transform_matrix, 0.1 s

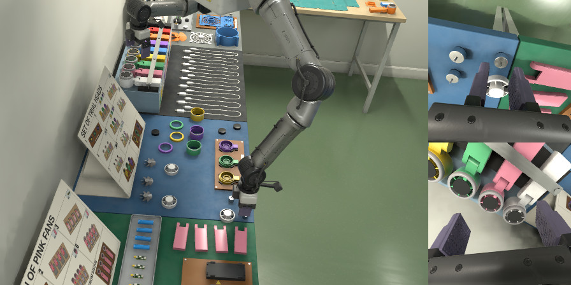R 150 -261 247, 0 -7 -100, -7 99 -7, 94. L 215 522 45, 0 0 -100, 63 78 0, 30. Base. Camera 1015 1209 1182, -52 -57 -64, -78 62 9
right matrix: -0.998 -0.070 0.004 0.150 -0.070 0.995 -0.074 -0.261 0.002 -0.074 -0.997 0.247; gripper: 0.094
left matrix: -0.780 0.626 -0.001 0.215 0.626 0.780 -0.003 0.522 -0.001 -0.003 -1.000 0.045; gripper: 0.030
base: 0.000 0.000 0.000

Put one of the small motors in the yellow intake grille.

left matrix: -0.780 0.626 0.000 0.215 0.626 0.780 -0.002 0.522 -0.001 -0.002 -1.000 0.034; gripper: 0.015
